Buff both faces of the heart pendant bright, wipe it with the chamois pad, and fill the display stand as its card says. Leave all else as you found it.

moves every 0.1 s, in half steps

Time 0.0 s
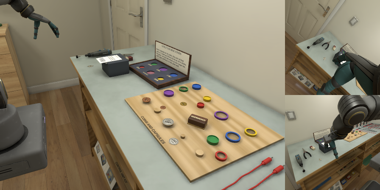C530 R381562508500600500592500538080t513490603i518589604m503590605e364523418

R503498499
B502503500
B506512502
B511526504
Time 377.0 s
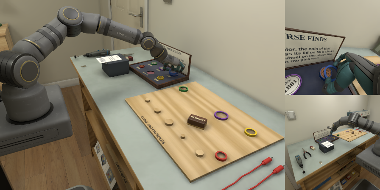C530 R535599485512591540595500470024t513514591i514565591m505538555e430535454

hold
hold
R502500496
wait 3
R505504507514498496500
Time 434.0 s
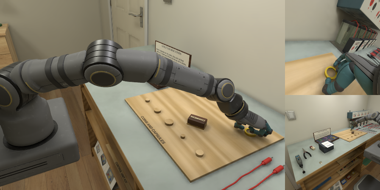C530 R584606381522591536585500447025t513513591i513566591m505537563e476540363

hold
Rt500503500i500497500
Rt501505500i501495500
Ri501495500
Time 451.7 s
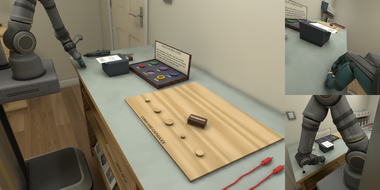C530 R417609528540591514534500406008t514524590i515554591m505537562e380501506

Rt500502499i501496499
Ri501496499m500500497
R501496498m500500497
R501488498t500502499i500497499
R501486498
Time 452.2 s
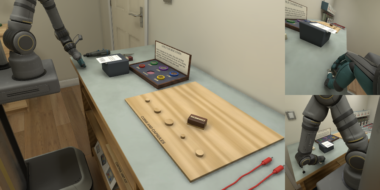C530 R417609528540591514534500406008t514524591i515553592m505537558e380501505

hold
hold
hold
hold
R514456496500498500500
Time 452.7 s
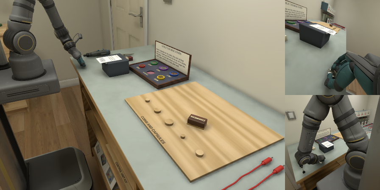C530 R417608528540591514534500406008t514524591i515553592m505537557e379500504

R528414490500494500500
R554386479500490500500
R577388471500484500500
R600404463500482500500
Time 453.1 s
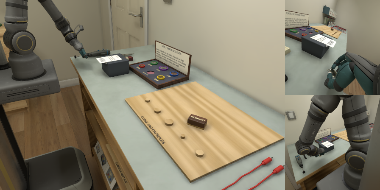C530 R423594526539591516538500407008t514524590i515553592m505537557e372495492

R616420458501482498500
R625436454499482497500
R630450452499482497500t500503499
R636462451498482499500i501496498m500500499
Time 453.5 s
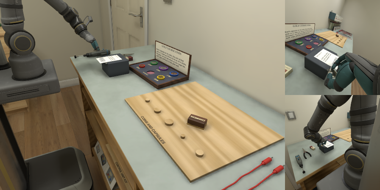C530 R439583520537591520546501411008t514524590i515553592m505537557e368494485

R638474450500482500500m500501498
R641484449500484500500
R641494449501484498500m500500498
R641504449499484497500m500500499
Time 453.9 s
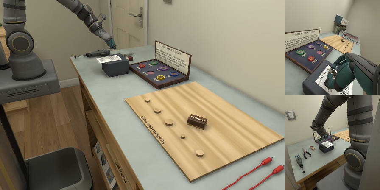C530 R463578512535591523555501416008t514524591i515553592m505537555e375495486

R641514449499482497500
R640524451498482499500
R638536451500482500500
R632552453501480498500
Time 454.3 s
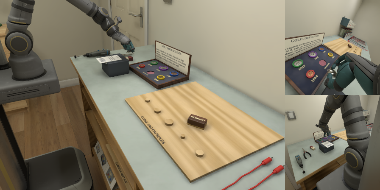C530 R485581504533591526563500422008t514524591i515553592m505537555e388499489

R623570457501478498500
R603592465501476498500
R578606474501476498500
R547588484503482499500
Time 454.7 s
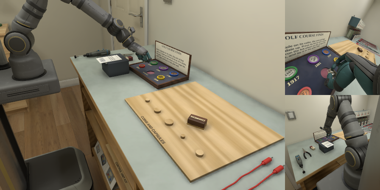C530 R501591498530591529570500429008t514524591i515553592m505537555e404508489

hold
R507522499
Rt500502499i500497499
R502502501500500500500i500498499m500500501
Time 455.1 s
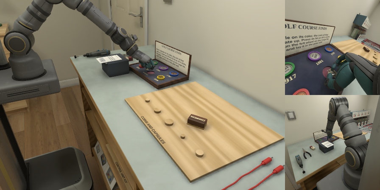C530 R505600497528590532575500434008t514524591i515553592m505537555e408512490

Rm500500502
hold
hold
B499497501
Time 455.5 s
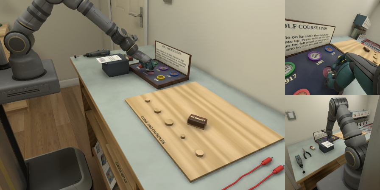C530 R506600497528590532575500434008t514524591i515553592m505537556e409512490

B496492503
B493487505
B494489504
hold
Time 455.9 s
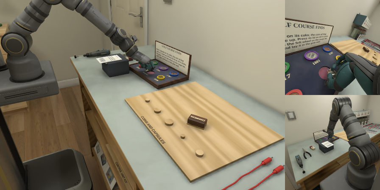C530 R505600494528590532575500434008t514524591i515553592m505537556e408512486

hold
hold
hold
hold
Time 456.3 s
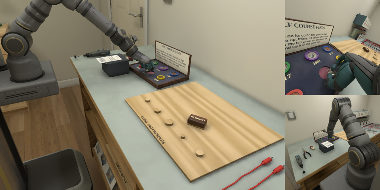C530 R505600494528590532575500434008t514524591i515553592m505537556e408512486

R515512510
R526524519
R528530520
R518526512
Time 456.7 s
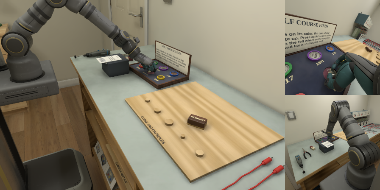C530 R509604496528591532575500434008t514524591i515553592m505537556e411515487

R507518504
R502512501
Rt500501500i500499500
Rt500499500i500501500
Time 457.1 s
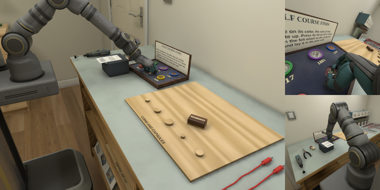C530 R509605497528590532575500434008t515524591i515553592m505537556e412517488

Rt500498500
Rt500497501i500502500
Rt500497501
Rt499497501i499502500
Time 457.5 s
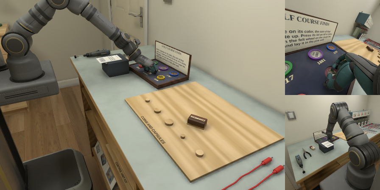C530 R509605497528590532575500434010t515523590i515554592m505537556e412517488

Ri499502500
Rt499497501
Rt499497501i500502500
hold
Rt499497501
hold
R500500500t499496502
R500492500t499499501i499501501m500499506
R491480491t499494501i499506501
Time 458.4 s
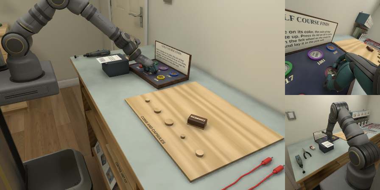C530 R509605497528590532575500434013t514521591i514557592m505536559e412517488

R477466476t498494500i499505500
R472462468t500497500
R478472474
Rt501501500
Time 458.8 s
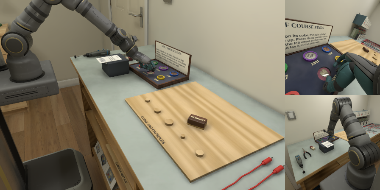C530 R505600493528590532575500434019t514517591i514561592m505536562e408512485

hold
hold
R491466495t500498500i500503500
R482432490t497492500i499508500
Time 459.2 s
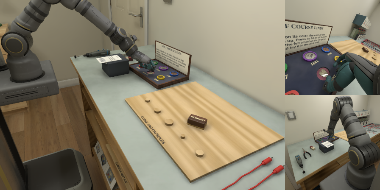C530 R505599492528590532576500434019t514517591i514562592m505536562e408511484

R472402485t499487505i499513506
R462394481t499485510i499516512
R457394479t500484512i500515512
R455396478t500484507i500512506
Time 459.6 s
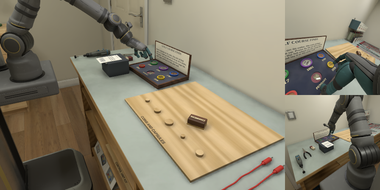C530 R499581489528590532575500434049t513498603i512583604m505536562e398503478

R455404478t502490503i501506502
R459414480t500495500i500504499
R468436484t500498500
R478456490
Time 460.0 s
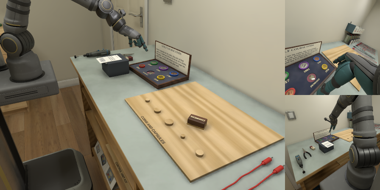C530 R493568486528590532575500434058t513490603i513586605m505536562e387498475

R489478496i500503499
R496490498
hold
hold
